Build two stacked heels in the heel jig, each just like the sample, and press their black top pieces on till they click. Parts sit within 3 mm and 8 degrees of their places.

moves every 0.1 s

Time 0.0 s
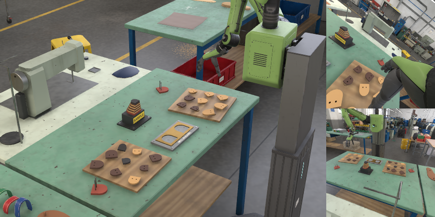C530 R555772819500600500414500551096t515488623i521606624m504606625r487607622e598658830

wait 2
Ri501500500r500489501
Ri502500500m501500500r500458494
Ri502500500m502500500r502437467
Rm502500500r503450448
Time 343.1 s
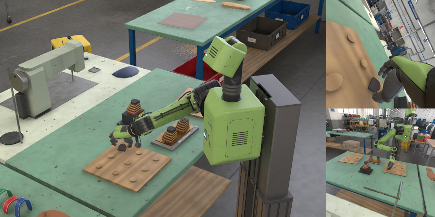C530 R449812712498589545404485525050t515514624i524579625m506579625r490541566e534766728

R500514500497498499500
R500507500
hold
hold
R500501501t502500500
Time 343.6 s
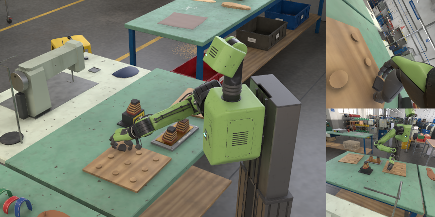C530 R449815711497590544404486524049t513515624i524579625m506579625r490541566e535767727

Rt503500501
R500501503500502500500
R499501505500504500500t504499501
R498502506500505499500t505499500
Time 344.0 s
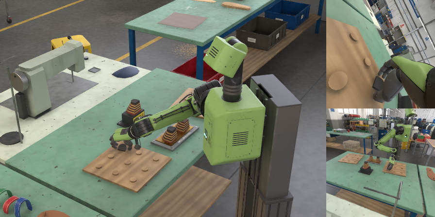C530 R449815712499590544405486527049t513515625i524579625m506579625r490541566e535769726

R498502506500504499500t505499500
hold
R500502505500501500500t506500501
hold
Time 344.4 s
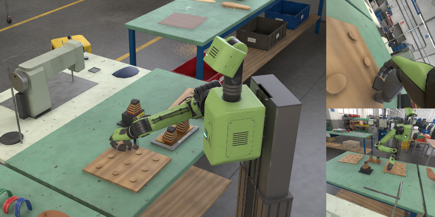C530 R449815712502590544405487530049t513515624i524579625m506579625r490541566e534771724

Rt507500501
Rt505504500i500496500m500496500
R499500503t503505500i500495500m500495500
R499499502i500495500m500495500
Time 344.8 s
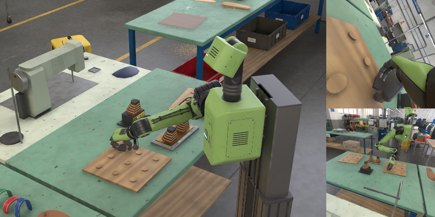C530 R449815712502590544405488530044t513516624i524575625m506575625r490541566e534772724

Rt502505500i500495500m500495500
R499499501t502505500i500495500m500495500
Rt502505500i500495500m500495500
R500499501t502505500i500495500m500495500
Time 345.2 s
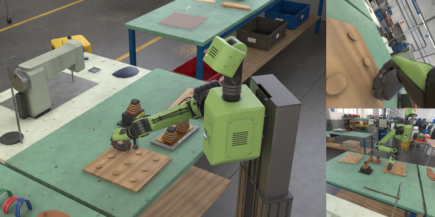C530 R449815712502590544405487530034t514521624i524569626m506569625r490541566e534771724

Rt501500500i500494500m500495500
R500499501t501502500i500499500m500499500
Rt501508499i499498499m500498499r500500499
Rt501514497i499497498m500497498r500500497
